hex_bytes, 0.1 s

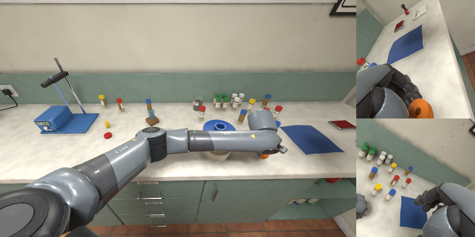R 461 168 239, 0 100 0, 36 0 93, 96, tips 17 -13 122, 29 106 123, 6 107 125, -18 107 121. L 368 476 364, 0 100 0, -89 0 -45, 32, tips 17 -22 123, 26 -71 125, 6 -69 124, -13 -41 57. Head 21 39. Camera 543, 0 62 78, 100 0 0

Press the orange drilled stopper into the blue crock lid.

8008008008008008000008008008008008008008008008008008008007A98517048087FB7C0D4B800800800800800800800800800800800800800800
